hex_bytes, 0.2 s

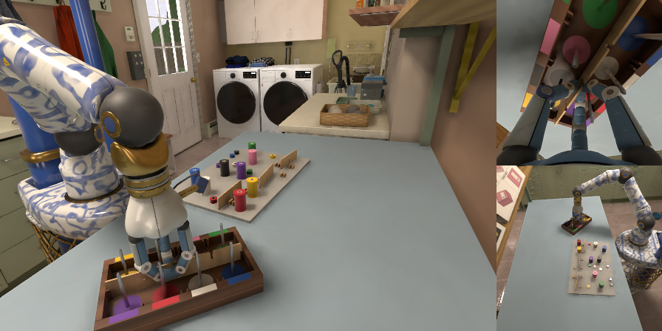R -143 324 347, 2 100 1, 36 1 -93, 0, tips 0 -8 146, 5 5 146, -5 5 146. Base. Camera 365, -2 39 92, 100 5 0

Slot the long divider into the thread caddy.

7FE7FF7F6800800800DFB80076787E8A386B8BF75E86B8BE800800800
